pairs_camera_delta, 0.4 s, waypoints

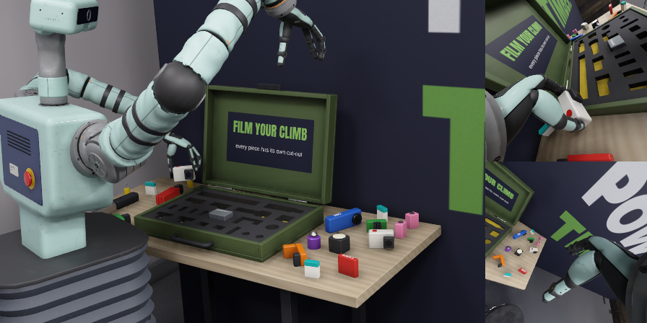R 116 -211 1564, 7 96 29, 79 -22 56, 81, tips 13 -10 103, 18 89 104, 3 90 105. L -175 22 2284, 10 99 12, -99 8 14, 59, tips 12 -4 105, 17 -77 107, 4 -73 105. Base. Camera 780, -6 -96 -29

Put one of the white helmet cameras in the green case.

R: position x=+1 y=+0 z=+0 | L: position x=+29 y=+21 z=-67 rotation rx=-1.2 ry=+24.5 rz=+7.8 grip=-15 thumb thumb_x=+2 thumb_y=-29 thumb_z=-4 index index_x=+0 index_y=+8 index_z=+0 middle middle_x=+0 middle_y=+9 middle_z=-1 | base forward=+0 left=+0 turn_left=+0.0
